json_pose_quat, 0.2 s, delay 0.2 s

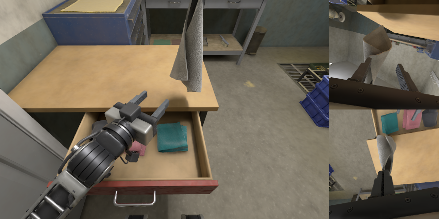R 508 -77 1181, 23 -6 -97, -7 100 -8, 3. L 400 28 946, 87 -49 -10, 49 87 0, 60. Base. Head 0 49. Camera 118 0 1228, 66 0 -75, 0 -100 0
{"right": {"position": [0.508, -0.077, 1.181], "rotation": [0.115, -0.037, 0.992, -0.034], "gripper": 0.003}, "left": {"position": [0.400, 0.028, 0.946], "rotation": [0.649, 0.187, 0.718, -0.169], "gripper": 0.060}, "base": [0.000, 0.000, 0.000], "head": [-0.001, 0.851]}

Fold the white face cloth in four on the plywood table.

{"right": {"position": [0.509, -0.067, 1.182], "rotation": [0.127, 0.086, 0.987, -0.036], "gripper": 0.000}, "left": {"position": [0.400, 0.032, 0.945]}, "head": [-0.003, 0.853]}
